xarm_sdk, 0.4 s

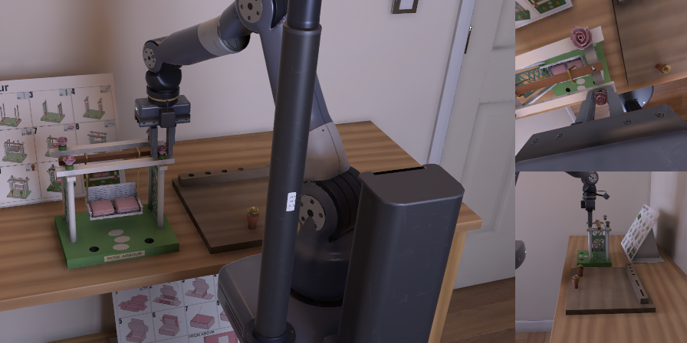R 488 198 226, 0 1 -100, 2 -100 -1, 23. Base. Camera -956 584 1021, 80 -34 -49, -35 -93 8
arm.set_servo_cartesian([488.2, 198.3, 226.1, -179.6, 0.0, 1.0])
arm.set_gripper_position(181)
base.move(0.0, 0.0, 0.0)

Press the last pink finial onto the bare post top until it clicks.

arm.set_servo_cartesian([487.3, 197.6, 209.2, -179.7, 0.2, 1.0])
arm.set_gripper_position(7)
base.move(0.2, -0.1, 0.0)
